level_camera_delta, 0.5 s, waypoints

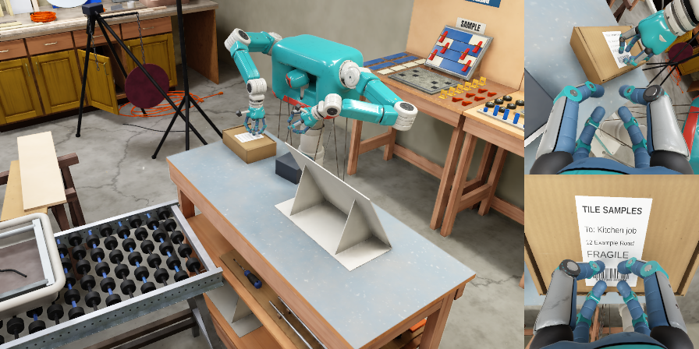R -30 984 1905, -4 100 -2, 22 3 98, 26, tips 0 -21 122, 19 0 122, 0 19 122, -19 0 122. L 131 900 1799, -70 61 37, -50 -79 35, 31, tips 0 22 123, 22 0 123, 0 -22 123, -21 0 123. Base. Camera 1067, 0 54 84, 100 0 0

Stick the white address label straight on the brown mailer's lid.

R507503506503501496507t500497501i504500502m500504502r495500502 L500500501500500500499t500501500i501500500m500500500r500500500 B500500500
